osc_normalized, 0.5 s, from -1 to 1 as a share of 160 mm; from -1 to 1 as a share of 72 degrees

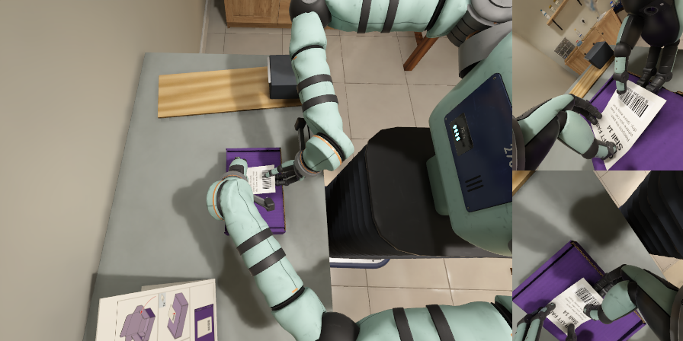R 409 -24 904, 86 10 -50, -51 2 -86, 18, tips 13 25 104, 18 56 105, 3 55 105. L 488 -23 887, 1 0 -100, -5 100 0, 42, tips 13 -12 105, 18 -67 105, 4 -66 105. Base. Camera 445 182 1533, 1 -33 -94, -100 -3 0

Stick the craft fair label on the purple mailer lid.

[-0.149, -0.010, 0.031, -0.001, 0.030, -0.001, 0.30, 0.000, -0.047, 0.000, -0.001, 0.045, -0.002, 0.000, 0.040, 0.000, -0.001, 0.003, 0.007, 0.000, 0.000, 0.000, -0.06, 0.000, 0.000, 0.000, 0.000, 0.000, 0.000, -0.006, -0.006, 0.002, 0.000, 0.000, 0.000]
